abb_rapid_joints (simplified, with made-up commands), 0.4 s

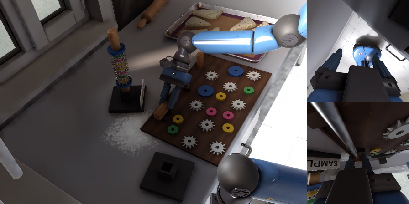R joints 10 34 49 45 -74 97, 686 -164 40, 31 64 -71, -90 43 0, 25. L joints 6 11 104 0 -115 -6, 488 257 81, 0 0 -100, 0 -100 0, 94. Torso joints 789. Base. Camera 550 561 818, 17 -67 -72, -98 -14 -10
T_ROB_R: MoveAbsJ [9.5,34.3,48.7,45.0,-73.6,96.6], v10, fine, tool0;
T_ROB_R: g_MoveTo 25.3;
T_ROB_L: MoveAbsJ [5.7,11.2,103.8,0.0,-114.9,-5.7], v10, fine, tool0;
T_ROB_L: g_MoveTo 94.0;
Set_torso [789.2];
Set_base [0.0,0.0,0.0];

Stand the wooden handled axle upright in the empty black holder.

T_ROB_R: MoveAbsJ [8.7,32.6,56.5,44.2,-77.7,95.2], v80, fine, tool0;
T_ROB_R: g_MoveTo 0.0;
T_ROB_L: MoveAbsJ [5.8,11.1,103.8,0.0,-115.0,-5.8], v10, fine, tool0;
